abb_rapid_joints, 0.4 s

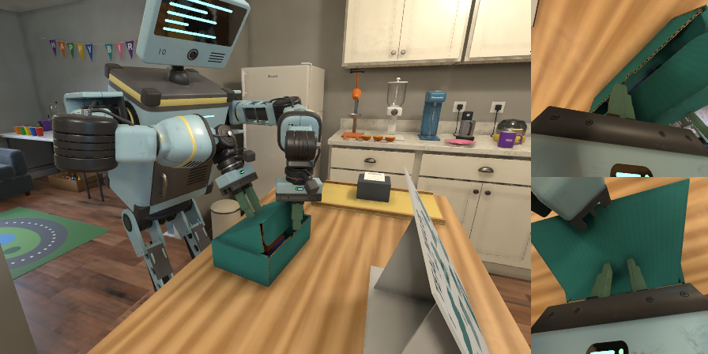R joints 113 31 -99 125 56 -82 92, 461 -79 967, 50 6 -86, 12 -99 0, 28. L joints 115 -2 -105 57 103 -80 4, 564 -31 941, -2 -1 -100, -80 -60 2, 0. Torso joints 449. Base. Camera 892 -590 1274, -58 76 -30, 80 60 -1
T_ROB_R: MoveAbsJ [113.2,31.0,-99.1,125.2,55.5,-82.0,91.6], vmax, fine, tool0;
T_ROB_R: g_MoveTo 28.2;
T_ROB_L: MoveAbsJ [115.2,-2.0,-104.9,57.1,102.6,-79.6,4.4], vmax, fine, tool0;
T_ROB_L: g_MoveTo 0.0;
Set_torso [448.6];
Set_base [0.0,0.0,0.0];

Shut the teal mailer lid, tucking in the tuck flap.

T_ROB_R: MoveAbsJ [112.0,30.8,-100.4,123.5,54.1,-80.4,91.0], vmax, fine, tool0;
T_ROB_R: g_MoveTo 28.1;
T_ROB_L: MoveAbsJ [115.6,-1.7,-104.7,54.5,103.2,-80.5,1.5], vmax, fine, tool0;
Set_base [-0.1,0.2,0.0];
